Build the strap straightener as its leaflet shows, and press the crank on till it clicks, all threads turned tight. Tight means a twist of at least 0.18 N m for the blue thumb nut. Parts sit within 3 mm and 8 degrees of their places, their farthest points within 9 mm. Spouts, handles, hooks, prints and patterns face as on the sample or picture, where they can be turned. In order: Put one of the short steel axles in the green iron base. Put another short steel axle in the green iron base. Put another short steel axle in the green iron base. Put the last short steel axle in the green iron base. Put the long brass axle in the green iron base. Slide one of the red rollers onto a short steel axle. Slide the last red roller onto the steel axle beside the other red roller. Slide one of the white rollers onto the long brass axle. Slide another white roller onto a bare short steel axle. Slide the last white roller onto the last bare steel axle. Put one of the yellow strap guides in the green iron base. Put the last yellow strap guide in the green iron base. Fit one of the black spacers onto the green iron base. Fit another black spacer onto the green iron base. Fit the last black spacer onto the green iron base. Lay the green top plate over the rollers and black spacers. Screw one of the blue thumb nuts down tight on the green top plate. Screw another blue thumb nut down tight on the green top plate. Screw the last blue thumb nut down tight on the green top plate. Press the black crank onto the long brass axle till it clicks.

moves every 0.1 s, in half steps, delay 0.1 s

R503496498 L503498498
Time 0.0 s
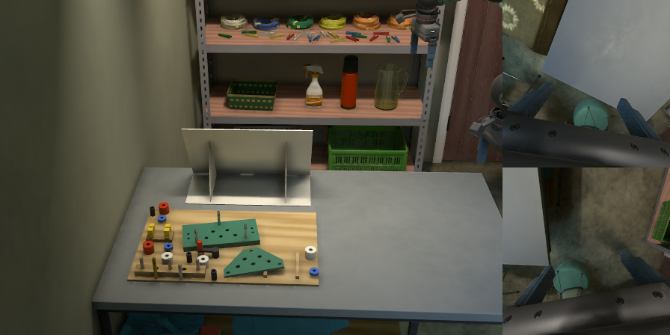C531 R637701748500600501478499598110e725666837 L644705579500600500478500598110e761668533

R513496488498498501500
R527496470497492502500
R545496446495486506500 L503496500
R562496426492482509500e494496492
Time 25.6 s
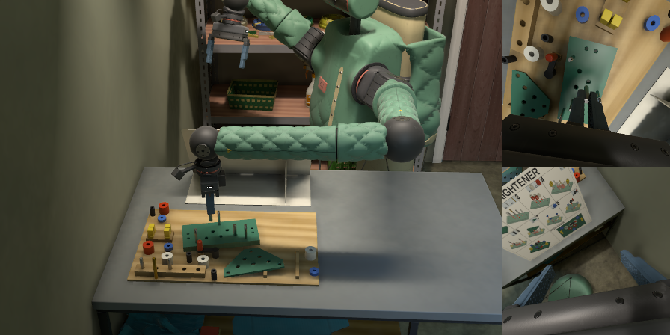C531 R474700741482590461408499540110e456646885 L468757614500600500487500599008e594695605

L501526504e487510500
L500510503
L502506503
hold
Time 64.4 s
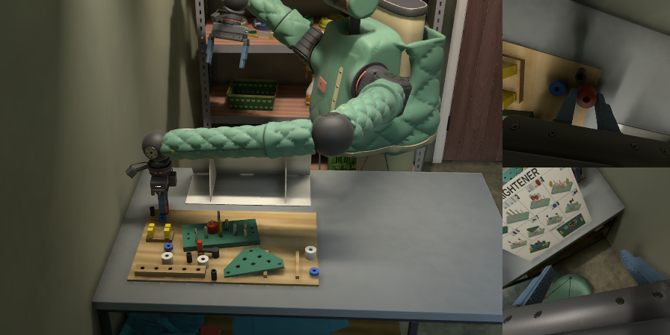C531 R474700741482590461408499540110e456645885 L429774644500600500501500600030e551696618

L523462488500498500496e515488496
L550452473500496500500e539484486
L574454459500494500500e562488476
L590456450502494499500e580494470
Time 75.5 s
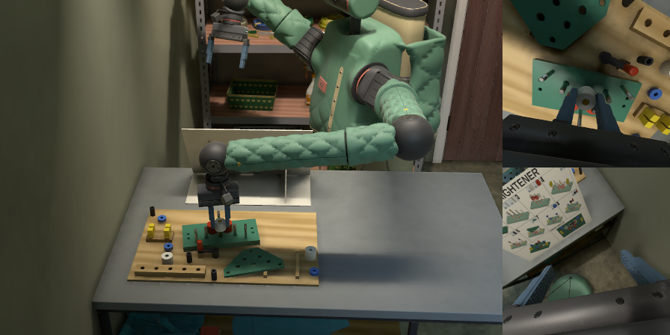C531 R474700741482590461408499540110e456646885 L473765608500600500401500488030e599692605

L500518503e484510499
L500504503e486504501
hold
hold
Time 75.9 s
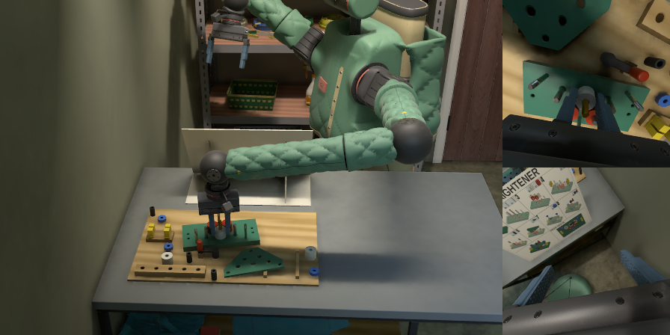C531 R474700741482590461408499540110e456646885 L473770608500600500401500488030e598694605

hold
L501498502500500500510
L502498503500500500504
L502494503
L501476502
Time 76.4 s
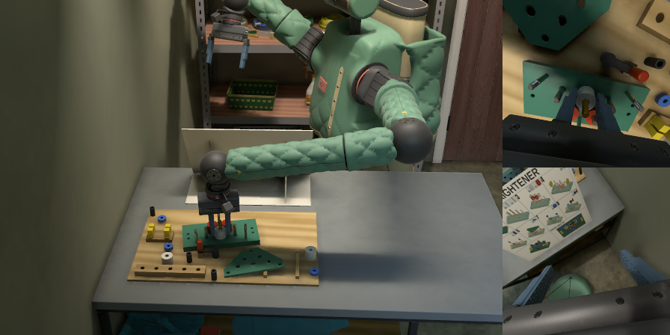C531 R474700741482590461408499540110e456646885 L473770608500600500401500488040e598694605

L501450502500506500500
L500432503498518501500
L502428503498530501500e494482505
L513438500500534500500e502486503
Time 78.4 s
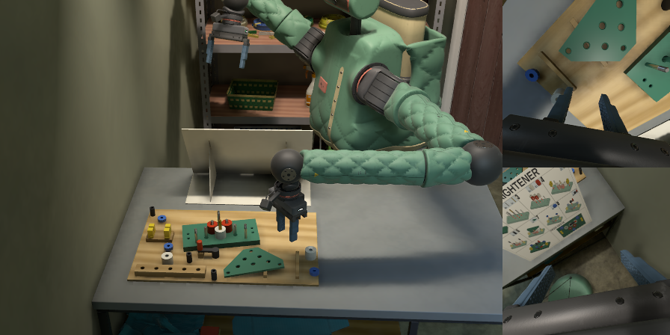C531 R474700741482590461408499540110e456646886 L521762594500600500447500585045e647713606

L565514484500536500500
L546514488500528500500
L528514494499518498500
L512510499499510498500
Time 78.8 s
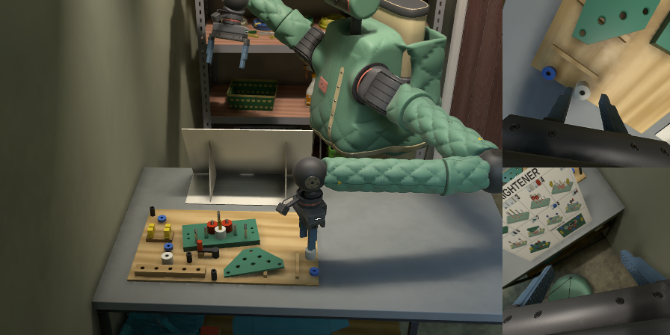C531 R474700741482590461408499540110e456646886 L534766590499600500469499595045e658721609

L506506501
L502500503500502500500
hold
hold
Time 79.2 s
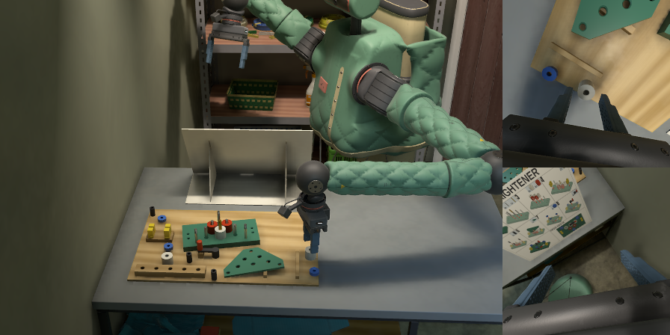C531 R474700741482590461408499540110e455646885 L535768590500600500474500597045e660722610

hold
L501512502
L501526502
L501526502
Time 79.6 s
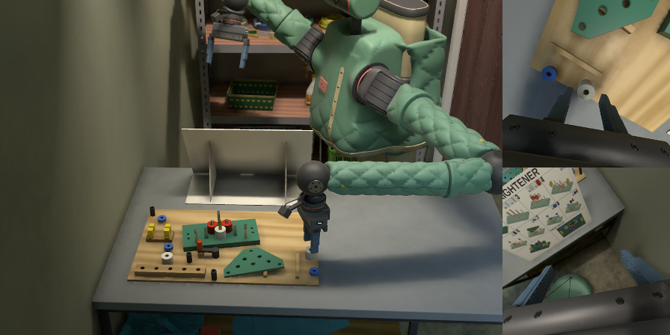C531 R474700741482590461408499540110e455646885 L536770590500600500474500597045e660723610

L500518503
L500510503
L500504503
L501500502
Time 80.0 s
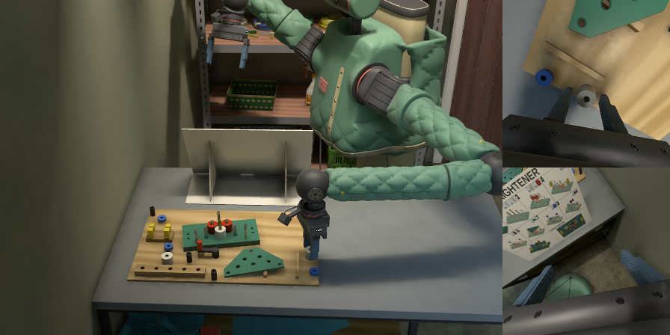C531 R474700741482590461408499540110e456646885 L535774590500600500474500597045e660723610

hold
L501496502500500500482
hold
hold
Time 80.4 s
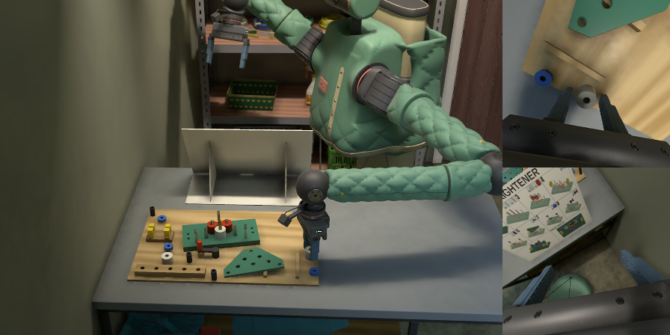C531 R474700741482590461408499540110e456646886 L535774589500600500474500597045e660723610

hold
L500494503
L495478506500506500500
L484462509500510500496
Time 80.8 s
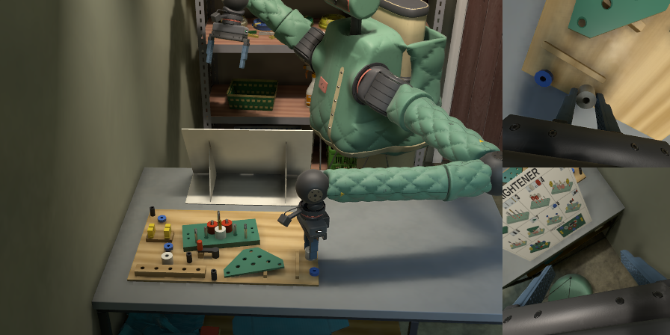C531 R474700741482590461408499540110e456646886 L535774589500600500474500597030e660723610

L457452520498518501500e452462486
L428450531498526501500e427440480
L410452537500530500500e408436477
L404458539500530500500e400438480
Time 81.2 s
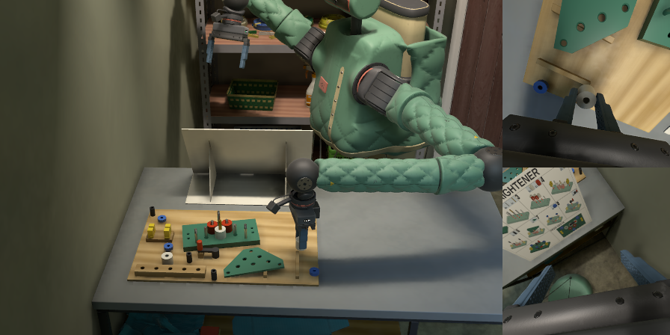C531 R474700741482590461408499540110e455646886 L524765594500600500489500599030e648713606

L403462540500530500500
L403460540498530501500
L404458542500532500500
L406460541501530502500e396448498
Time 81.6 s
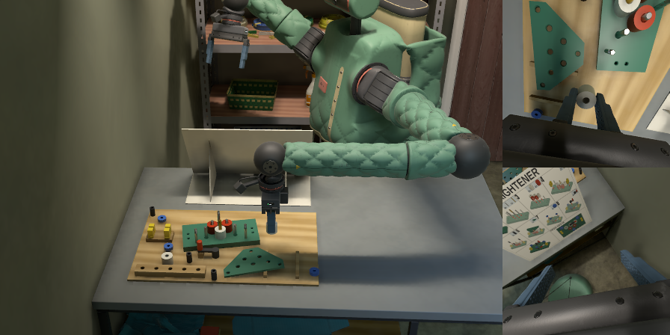C531 R474700740482590461408499540110e456646885 L504758602500600500511500599030e628702604

L409466538501528502500e401454501
L416476535498526501500e405464503
L445500524498522501500e432482503
L471520514500516500500
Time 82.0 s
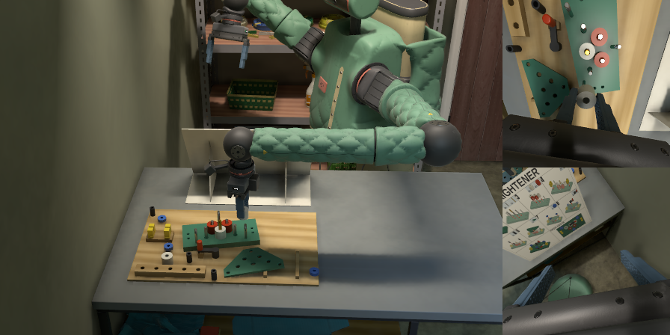C531 R474700741482590461408499540110e456646885 L488752608500600500529500596030e614695604

L490528507501510502500
L498522504500508500500
L501514502
L501506504500502500500
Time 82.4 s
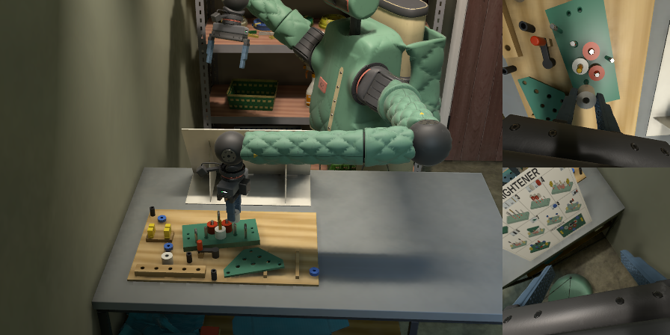C531 R474700740482590461408499540110e456646885 L484758610500600500538500593030e610696604

hold
L501496502
hold
hold
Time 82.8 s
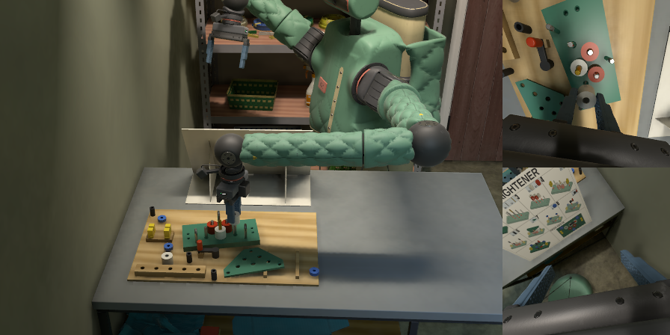C531 R474700741482590461408499540110e456646885 L483759610500600500538500592030e610696604

hold
hold
L501500504
L501506504
L501514502
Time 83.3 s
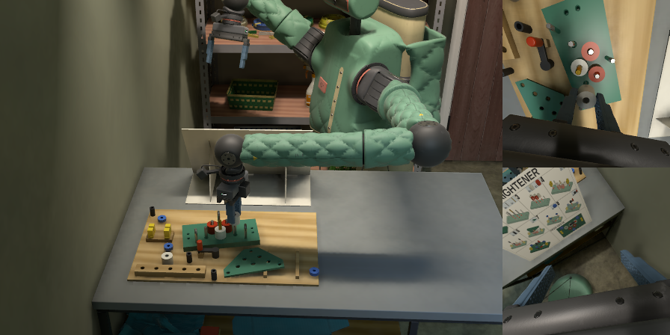C531 R474700741482590461408499540110e456646885 L483760610500600500538500592030e610696604

L501520502
L501536502
L502546503e483512498
L502540503e486508498
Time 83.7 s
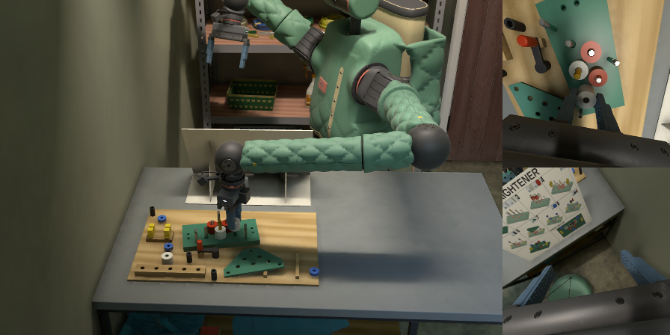C531 R474700741482590461408499540110e456646885 L483766610500600500538500592030e609698604

L501520502
hold
L501498502
hold
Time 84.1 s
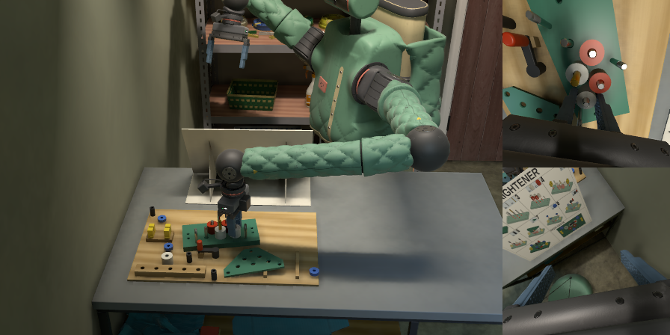C531 R474700741482590461408499540110e456646885 L484770610500600500538500592030e609699603

hold
L500498503498502501510
L500498503498502501504
L501488502500500500500
L501466502500498500500
L500448503500488500500
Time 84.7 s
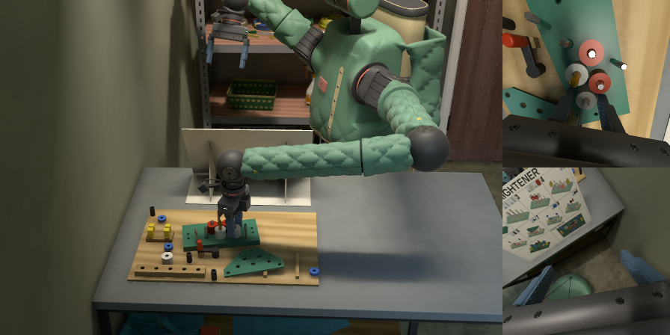C531 R474700740482590461408499540110e456646885 L484769610500600500539500592034e609699603

L501438504500476500500
L498442501500466500500e489478506
L493446498500464500500e482476506
L481460492500464500511e469480506
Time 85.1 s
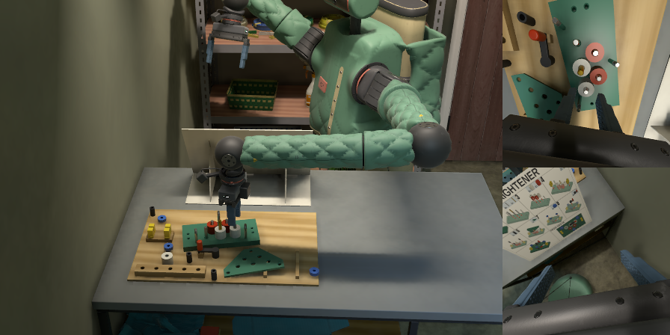C531 R474700741482590461408499540110e456646885 L483758610500600500521500598034e609695604

L465478484500464500500e452482506
L453494478500464500500
L451500474498462501500
L452502476498462501500
